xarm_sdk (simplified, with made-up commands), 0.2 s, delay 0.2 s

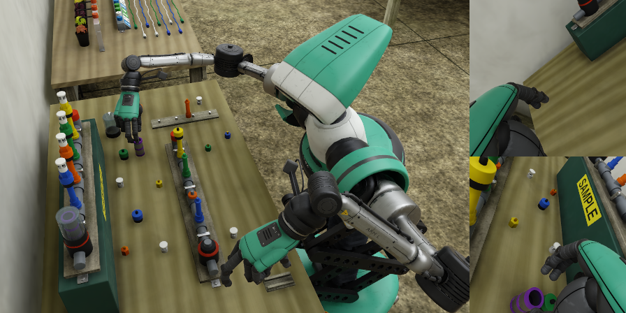R 621 -316 88, 1 4 -100, 33 94 4, 45, tips 15 17 124, 23 77 125, 6 76 125, -10 40 66, -21 39 59. L 444 399 273, 0 0 -100, -100 0 0, 96, tips 15 12 123, 24 -105 124, 6 -106 125, -10 -40 66, -21 -39 59. Base. Camera 611 865 1001, -19 -72 -67, -96 27 -1
right.set_servo_cartesian([621.0, -316.2, 88.4, 177.8, -0.3, 160.4])
right.set_gripper_position(396)
right.move_thumb(15.0, 16.9, 124.1)
right.move_index(23.2, 76.8, 125.4)
right.move_middle(6.1, 76.5, 125.3)
right.move_ring(-10.0, 40.2, 65.7)
right.move_little(-21.0, 39.1, 59.4)
left.set_servo_cartesian([443.6, 399.0, 272.9, 180.0, 0.0, -90.0])
left.set_gripper_position(850)
left.move_thumb(15.1, 12.3, 123.0)
left.move_index(23.9, -105.4, 124.4)
left.move_middle(5.9, -106.2, 125.3)
left.move_ring(-9.9, -39.9, 66.3)
left.move_little(-21.3, -38.7, 59.4)
base.move(0.0, 0.0, 0.0)

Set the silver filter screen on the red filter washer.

right.set_servo_cartesian([622.0, -317.4, 86.0, 177.9, 0.0, 160.3])
right.set_gripper_position(401)
right.move_thumb(15.1, 17.0, 124.2)
right.move_index(23.3, 77.5, 125.3)
right.move_middle(6.1, 76.3, 125.3)
right.move_little(-21.4, 39.5, 59.0)
left.set_servo_cartesian([443.4, 399.2, 272.7, 180.0, 0.0, -90.0])
left.move_thumb(15.0, 12.0, 123.1)
left.move_index(23.1, -105.7, 124.2)
left.move_middle(6.0, -106.2, 125.3)
left.move_ring(-10.0, -40.0, 66.2)
left.move_little(-21.0, -38.7, 59.3)
